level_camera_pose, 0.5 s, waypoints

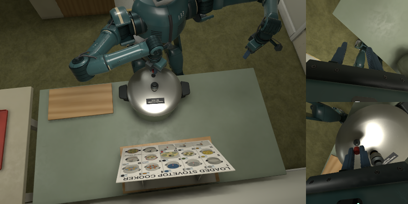R 11 933 500, -1 100 0, 79 1 -62, 15. L 503 942 604, 0 100 0, -80 0 -60, 50. Base. Camera 1962, 1 94 34, 100 -1 0
R503733375499600500579501438015 L626735401500600500420500440050 B500500500

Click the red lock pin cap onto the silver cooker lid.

R503737375500600499578499438007 L626735401500600500420499440050
